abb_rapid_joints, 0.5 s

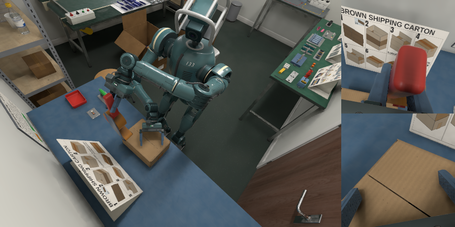R joints 48 7 -73 93 -157 55 32, 475 165 119, 51 60 -62, 77 -64 0, 110. L joints 114 11 -90 76 -109 91 68, 596 32 439, 66 14 -74, 11 -99 -9, 22. Torso joints 429. Base. Camera 748 452 1019, -46 -33 -82, -71 70 11
T_ROB_R: MoveAbsJ [48.4,6.6,-72.8,93.5,-156.6,54.8,32.1], vmax, fine, tool0;
T_ROB_R: g_MoveTo 110.0;
T_ROB_L: MoveAbsJ [114.4,10.9,-89.8,76.4,-109.3,90.7,68.1], vmax, fine, tool0;
T_ROB_L: g_MoveTo 21.9;
Set_torso [429.4];
Set_base [0.0,0.0,0.0];

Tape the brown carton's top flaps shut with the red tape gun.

T_ROB_R: MoveAbsJ [48.2,6.2,-73.5,91.9,-156.0,55.3,31.8], vmax, fine, tool0;
T_ROB_L: MoveAbsJ [111.1,-2.4,-93.6,74.4,-114.7,91.2,78.1], vmax, fine, tool0;
T_ROB_L: g_MoveTo 0.1;
Set_base [0.0,-0.1,0.0];
